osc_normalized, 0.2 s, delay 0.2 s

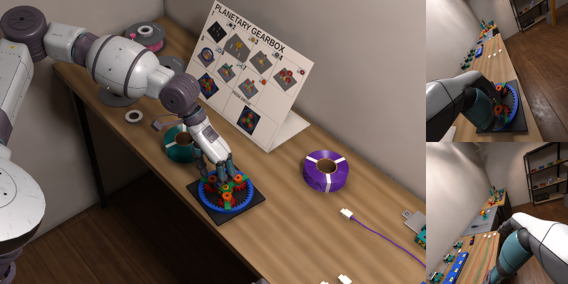R 646 -413 274, 77 14 -62, 16 -99 -2, 119, tips 21 -14 152, 30 130 154, 6 130 155. L 677 209 58, 0 0 -100, -51 86 0, 31, tips 21 -32 153, 33 -83 154, 9 -83 154. Base. Camera 318 -625 1143, 27 63 -72, 92 -39 0

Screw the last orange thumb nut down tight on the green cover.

[0.000, 0.000, 0.000, 0.000, 0.000, 0.000, -1.00, 0.000, 0.000, 0.000, 0.000, 0.000, 0.000, 0.000, 0.000, 0.000, -0.003, 0.002, -0.004, 0.006, -0.003, 0.360, 0.47, 0.000, 0.000, 0.000, 0.000, 0.000, 0.000, 0.000, 0.000, 0.000, 0.000, 0.000, 0.000]
